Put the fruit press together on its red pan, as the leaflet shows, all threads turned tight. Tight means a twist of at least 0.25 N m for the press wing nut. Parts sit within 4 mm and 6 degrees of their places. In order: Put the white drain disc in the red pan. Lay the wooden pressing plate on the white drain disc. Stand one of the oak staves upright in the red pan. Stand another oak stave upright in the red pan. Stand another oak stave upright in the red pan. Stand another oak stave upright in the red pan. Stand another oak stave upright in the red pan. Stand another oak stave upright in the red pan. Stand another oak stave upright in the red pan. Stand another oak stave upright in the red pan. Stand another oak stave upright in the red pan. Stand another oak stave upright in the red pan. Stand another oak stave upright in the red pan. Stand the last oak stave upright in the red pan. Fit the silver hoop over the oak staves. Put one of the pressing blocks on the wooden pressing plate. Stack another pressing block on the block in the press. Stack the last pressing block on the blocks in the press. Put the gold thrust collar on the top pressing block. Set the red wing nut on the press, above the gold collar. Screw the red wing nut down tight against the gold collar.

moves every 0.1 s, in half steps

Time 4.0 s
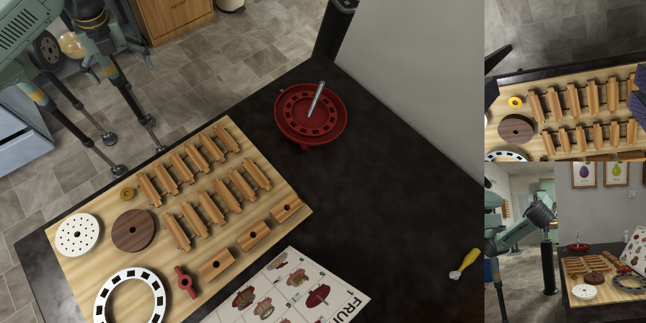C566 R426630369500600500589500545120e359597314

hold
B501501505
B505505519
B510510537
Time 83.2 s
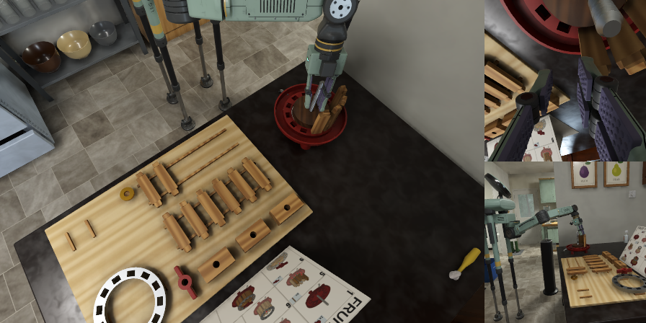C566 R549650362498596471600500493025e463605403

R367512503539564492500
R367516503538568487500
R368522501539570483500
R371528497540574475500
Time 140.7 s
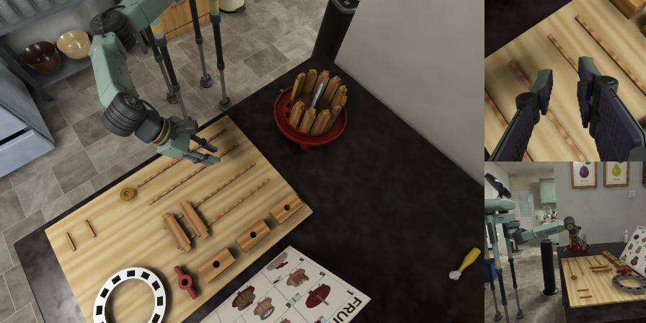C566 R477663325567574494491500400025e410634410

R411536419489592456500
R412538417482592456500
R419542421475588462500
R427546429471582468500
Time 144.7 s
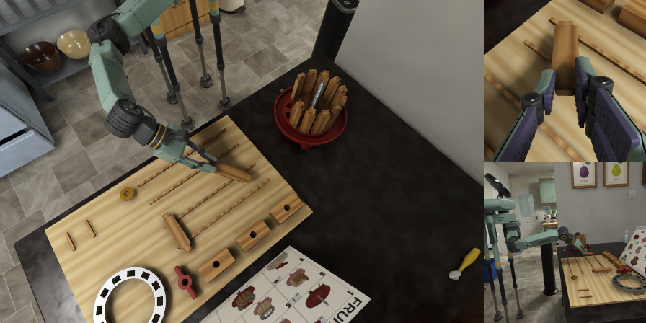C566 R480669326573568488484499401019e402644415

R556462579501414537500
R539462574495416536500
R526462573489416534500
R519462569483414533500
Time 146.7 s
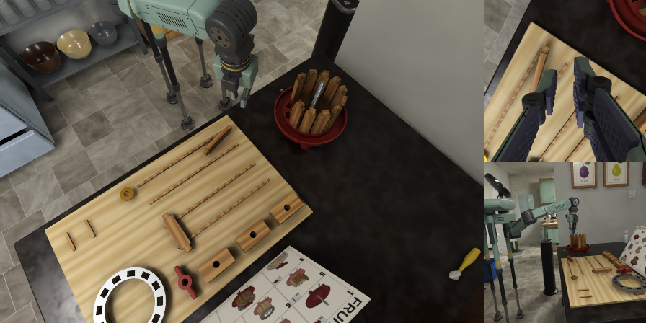C566 R499637358508598516590500457021e431602407

R476438514518602486500
R476452514517604482500e424474544
R478472515514604479500e407500546
R479492515508604477500e396534543
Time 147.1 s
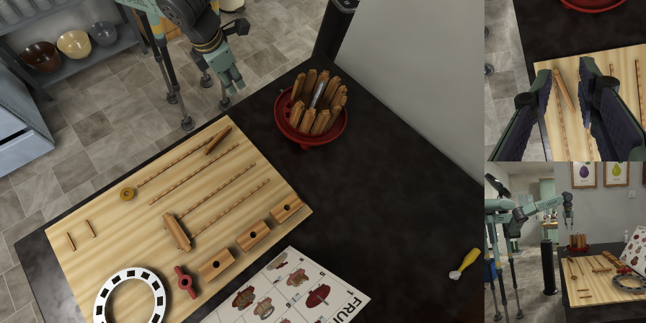C566 R494627361531594513538500407027e416598416

R484508514504600476500e396538551
R486522513500602475500e398520568
R490532514498600477500e411514572
R492542514493598478500e427500574
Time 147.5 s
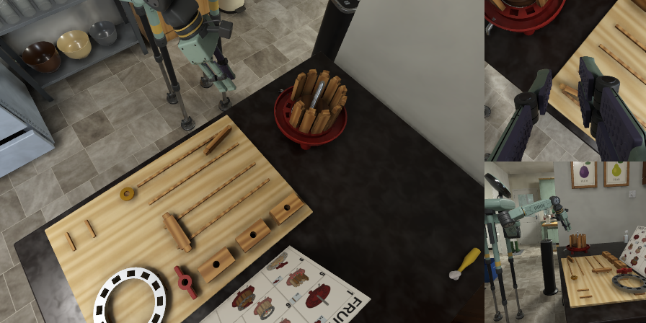C566 R492631364545588484468499405027e396604428

R495550513490592481500e451480570
R497552512488586484500e472474551
R499556512487584486500e492494516
R502560509485582488500e508522475
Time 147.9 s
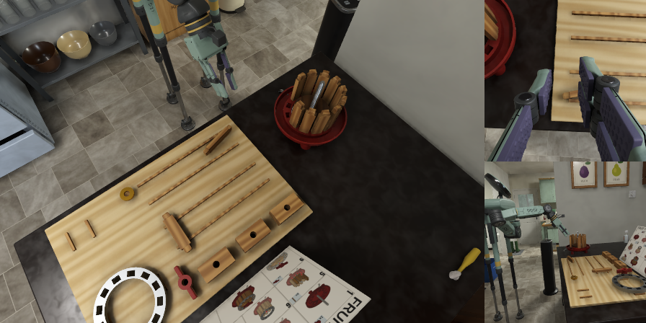C566 R491642367534580451419499442027e389601438

R504562507484582492500e534546432
R505566505481588495500e566564395
R507572504480596497500e610542380
R507576504479600501500e651496388
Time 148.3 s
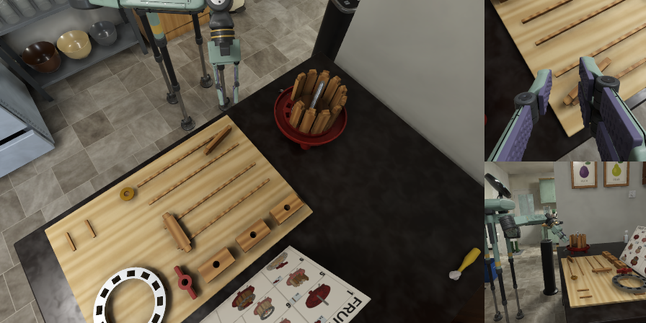C566 R492655368502572430400500498027e401611420

R507582504478602507500e683480399
R508584502479598511500e693482418
R506580502485572511500e656490448
R502566501490542508500e598496474
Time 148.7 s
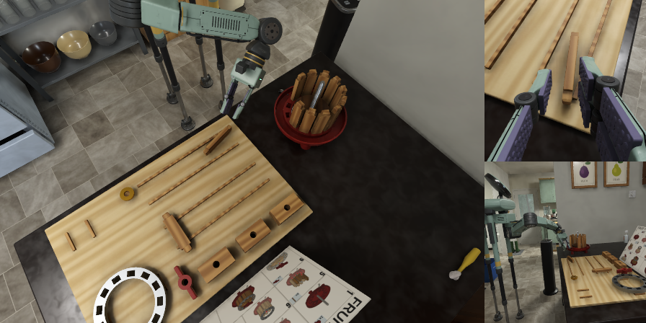C566 R494672368455561435418500557027e435608404

R498544501e542506488
Re514508495
hold
hold
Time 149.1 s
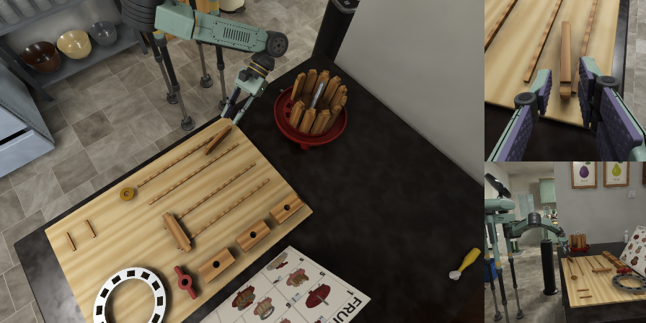C566 R493678369449559437422500563027e440609403

R499516498502502499500
R497532495
R495542495
R495540495
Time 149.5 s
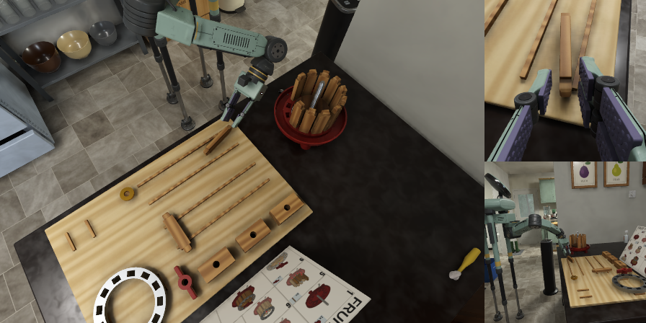C566 R493683368449560438423500563027e440612402

R495532495
R495522495
R499510498
hold
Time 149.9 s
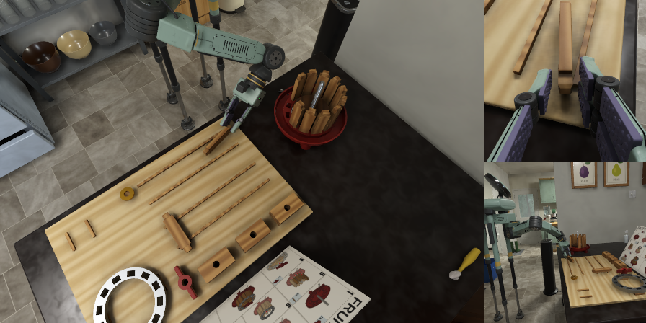C566 R492688367449560438423500563027e441614401

hold
hold
R500500500500500500473
hold
hold
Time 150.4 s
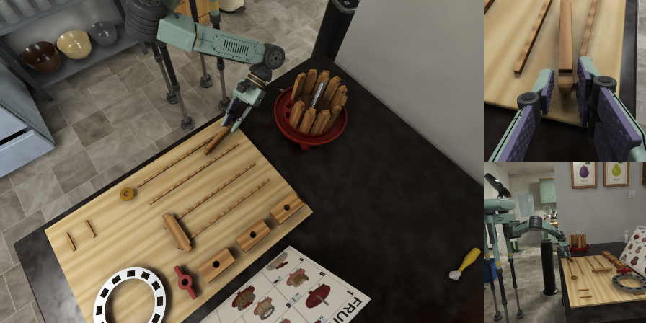C566 R492688367449560438423500563020e441614401

hold
hold
hold
hold
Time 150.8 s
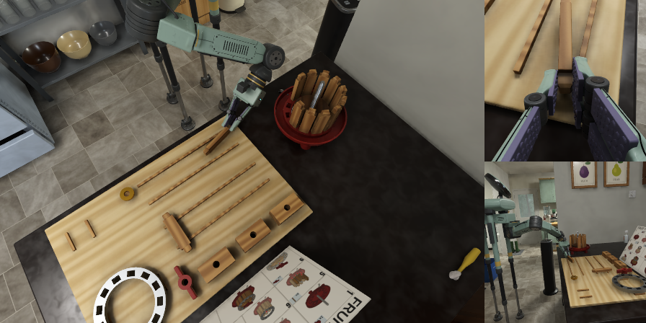C566 R492688367449560438423500563014e441614401

hold
R500474500
R505444503505498497500
R524414512519494484500
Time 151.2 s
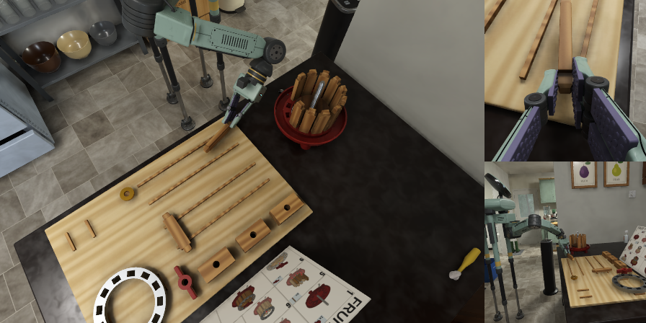C566 R493681367451562439422500563013e439611402

R542402521536492472500
R559396526549488461500
R569398528559486457500
R576400526565484455500
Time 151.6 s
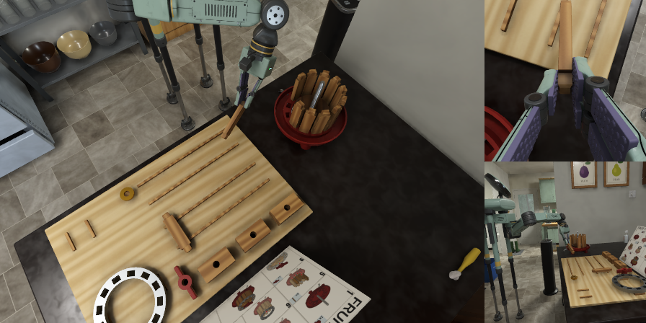C566 R503662372472586458418500557013e430606406

R583406524574482453500
R586426520576482454500e534526482
R591446517578482454500e554530477
R597466517578484456500e571532475
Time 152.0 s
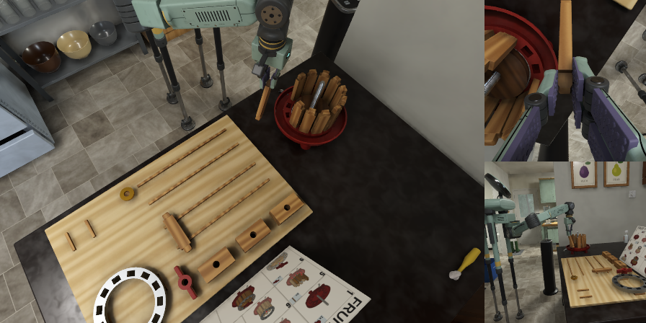C566 R520646377505600508411501546013e436610403

R596484513574484461500e585544475
R583502507564488469500
R559512503547492479500
R532512502526496488500
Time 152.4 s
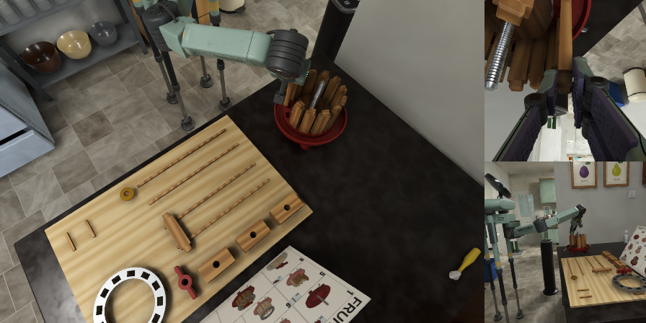C566 R537645378523583551408502539013e452620398

hold
hold
R500500500500500500500
hold
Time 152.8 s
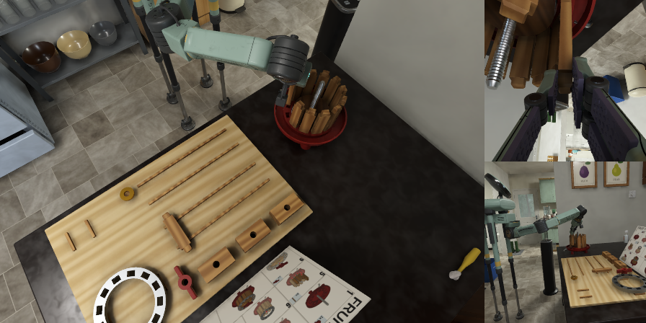C566 R538645378524580554408502538013e454621398

hold
R505508505
R508516508501500502500
R510524511
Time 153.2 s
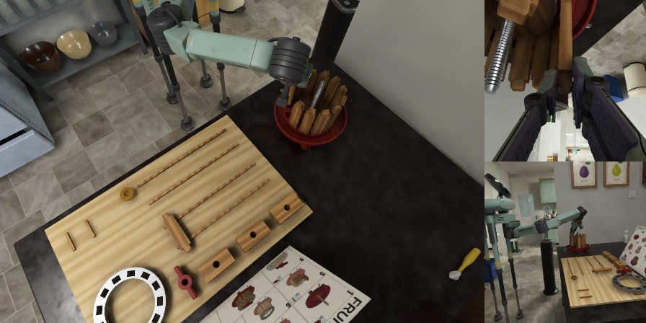C566 R539647380523580555408501538013e454622398

R506524508501502502500
R503522505
R500518500
R501518498
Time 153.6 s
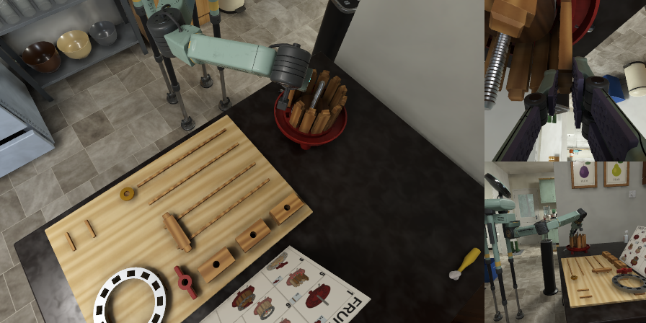C566 R540652380523580555408500539013e454624397

R501518498
R500518500
R500516500
R500512500
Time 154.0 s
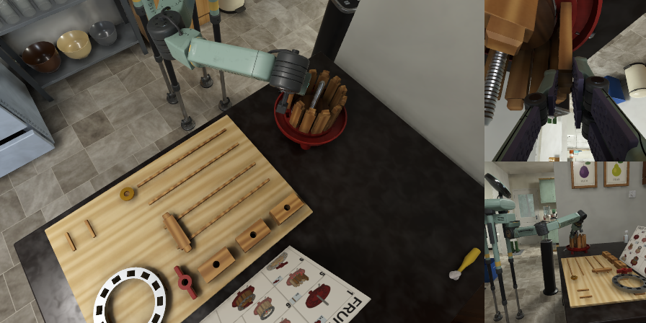C566 R540655380523580555408500539013e453626397

hold
hold
R500502500500500500511
hold
hold
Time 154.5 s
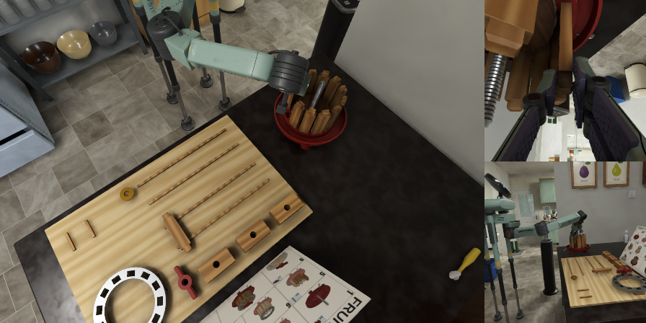C566 R540656380524580555408500539019e453627397

hold
hold
hold
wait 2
R498476499
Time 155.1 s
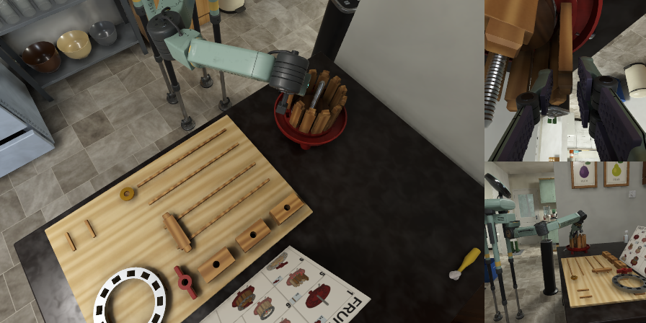C566 R540656380524580555408500539025e453627397

R491454494495496503500
R463460466480486507500e504440509
R432486435462476513500e490432514
R411508415453472515500e472446513
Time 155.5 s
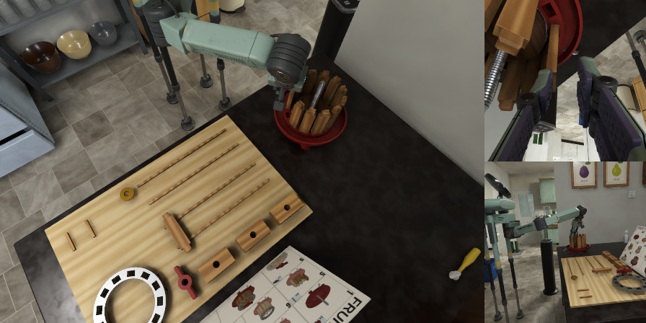C566 R531649372513590542404501528025e453617399

R405518411447470513500
R403522411446468511500
R403522413446468509500
R401522412445468504500
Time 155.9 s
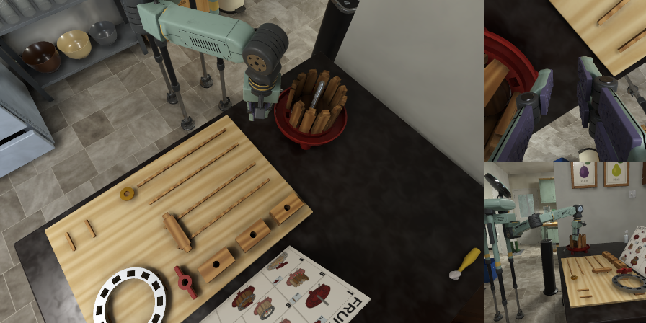C566 R511654354501600508400500506025e442611402

R404524415446470500500
R402526415447470499500e392520528
R404524415447470497500e390532533
R404526415448470493500
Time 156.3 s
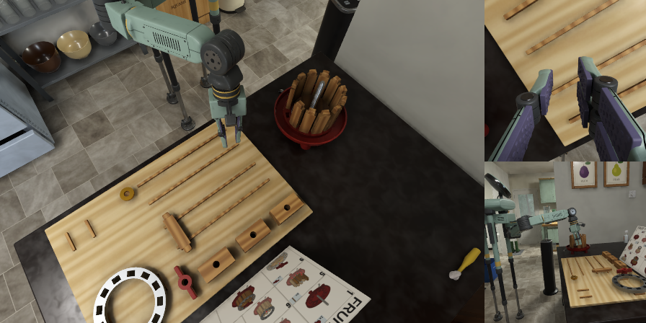C566 R494658338503597476401500487025e420613407

R406524418449470489500
R404526417450470487500
R406526418452472485500
R408528418453472482500
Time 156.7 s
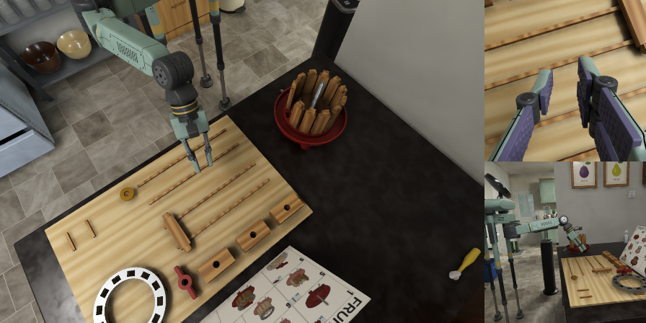C566 R472664320521580444406500465025e400624418

R406528418454472480500
R404528417455472476500
R408528418457472474500
R411534419461474475500
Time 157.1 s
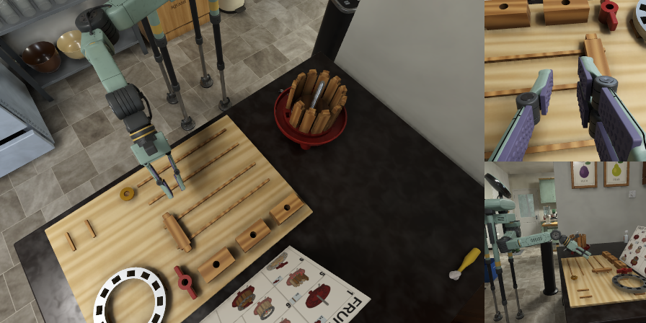C566 R453669303545556430416500446025e389646427

R418540425465478476500
R445550451476486481500
R473556476486494490500
R496538493495498497500
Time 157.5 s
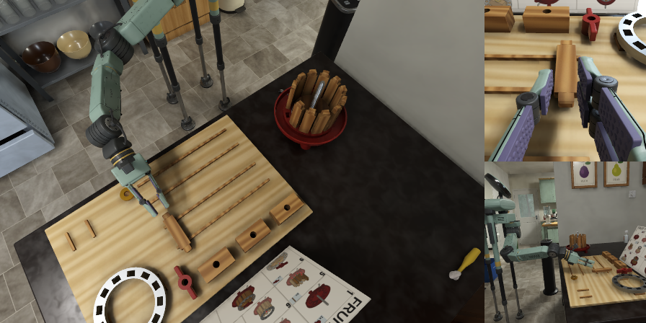C566 R444679295556541428421499439025e394664428

hold
hold
hold
R502514499502502499506
R503528497
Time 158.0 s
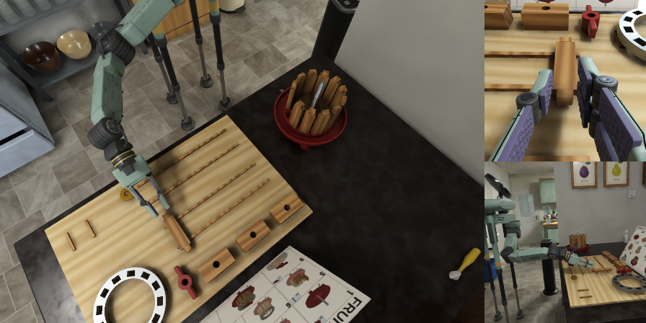C566 R444680295556541428421500439025e395666428

R505536495
R506534493
R505526495
R503518497
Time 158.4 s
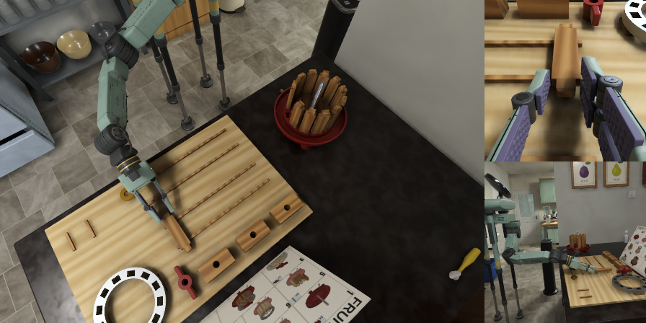C566 R445687293556541428421501439031e397669427

R501508498
hold
hold
R500500500
R500500500500500500469
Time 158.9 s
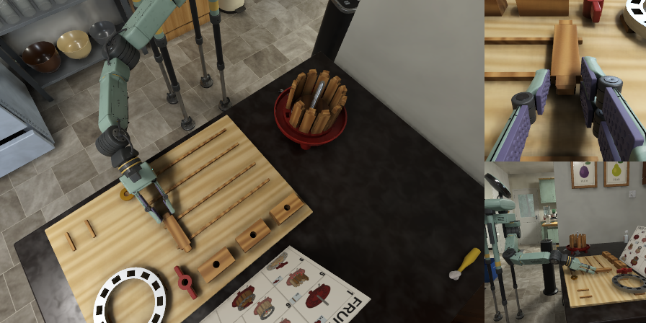C566 R445688293556541428421501439031e397669427

hold
hold
hold
hold
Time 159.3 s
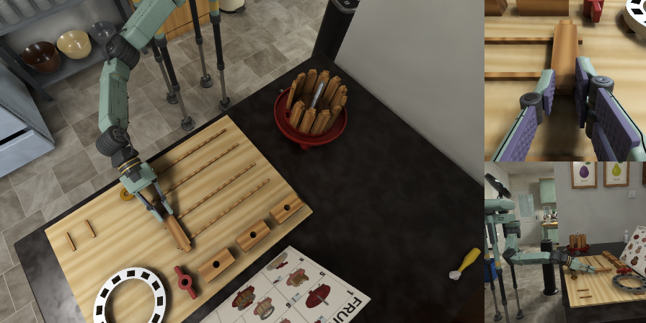C566 R445688293556541428421501439019e397669427

hold
hold
hold
R501472502502502501500
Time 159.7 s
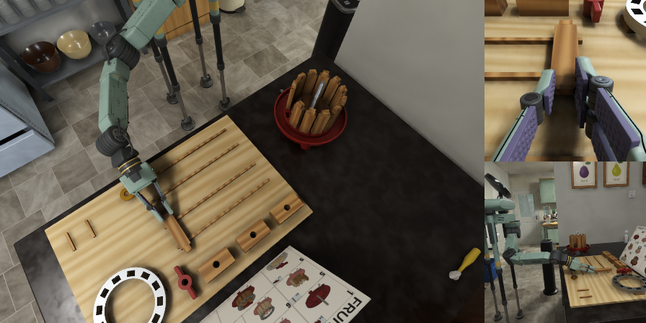C566 R445688293556541428421501439019e397669427

R508446508503504503500
R525434525509514506500
R545444543516522510500e462428513
R560448557520530511500e469426508
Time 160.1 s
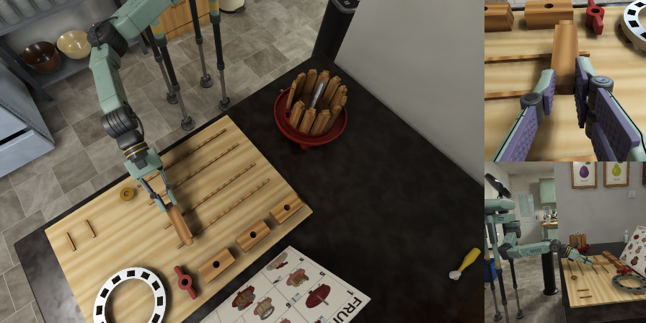C566 R451676299545549425414500449019e391658428

R565452560524534510500e490430491
R568454563527538509500e509426473
R579448568532544510500e533412453
R587444572537548510500
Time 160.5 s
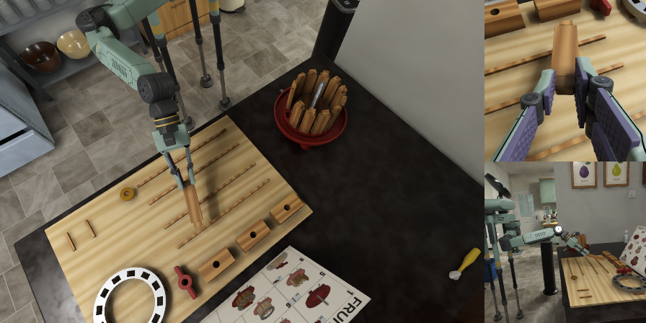C566 R466666313520566427403501475019e391643424

R598440575540552506500
R600440576543556503500
R600442578546558499500
R602444578549560494500
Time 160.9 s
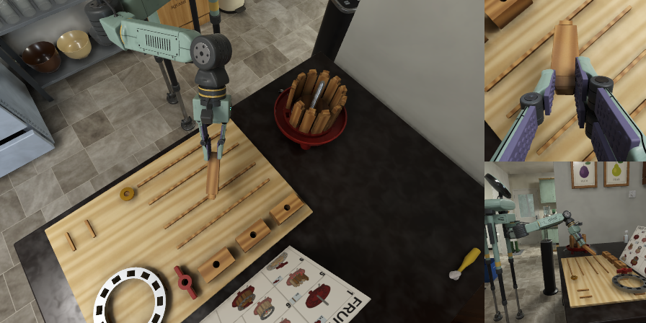C566 R485654328494585447401502514019e411624410

R606450583552564489500e643428450
R610456586552570483500e636426469
R606464592550572474500e607436486
R601472595548574465500e576464493
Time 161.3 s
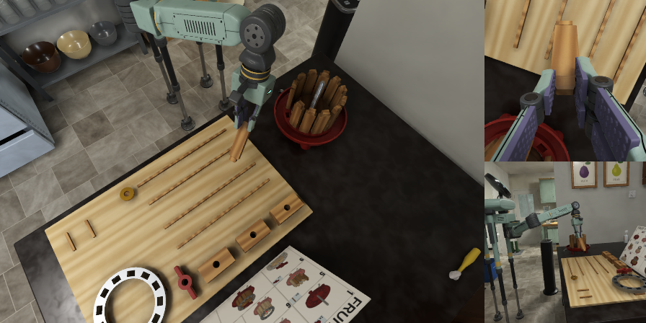C566 R506646345490598484420502560019e437611403

R592480598545574460500e534496494
R584488596540572457500
R581494595533570453500
R572498587525564453500
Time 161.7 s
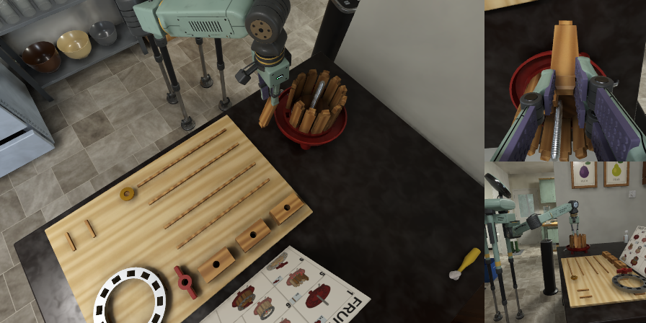C566 R523644364518598505459502591019e438612402

R568502573520556456500
R563506553514546462500
R542506529508526475500
R520502511
